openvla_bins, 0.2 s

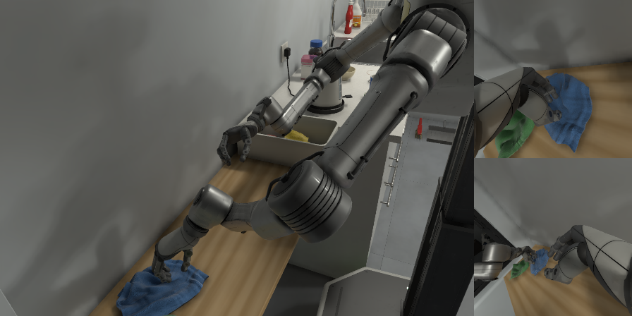R -6 0 1127, -2 83 -55, -100 3 7, 26, tips 15 30 134, 25 72 136, 7 72 135, -11 73 131. L -162 293 967, 3 85 53, 96 -18 23, 26, tips 15 -30 134, 25 -72 135, 7 -72 135, -11 -73 131. Camera 818, -6 -84 -54

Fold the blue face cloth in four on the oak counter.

128 128 128 128 128 128 64 128 128 128 128 128 128 128 128 128 128 128 128 125 127 127 128 127 127 82 128 130 128 128 126 128 128 126 128 128 126 128
